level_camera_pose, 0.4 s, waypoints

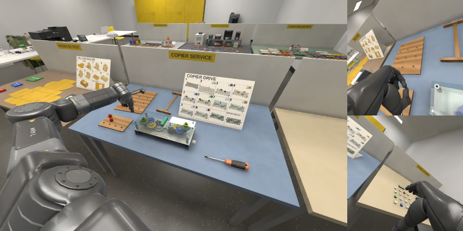R 567 373 -17, 24 91 35, 51 -42 75, 96, tips 15 -12 123, 21 106 124, 4 106 125, -13 107 122, -28 104 102. L -271 487 649, 3 100 4, 34 3 -94, 0, tips 18 -35 106, 19 -53 108, 6 -44 65, -10 -42 58, -22 -41 53. Base. Head 37 38. Camera 596, -1 64 77, 100 2 0
R642593246524591535551458575096t500500500i500500500m500500500r500500500l500500500 L432622412503600504534503406000t500500500i500500500m500500500r500500500l500500500 B500500500 E500500

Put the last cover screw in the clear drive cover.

L451618413503600506534504406000t500497499i501504497l501501501
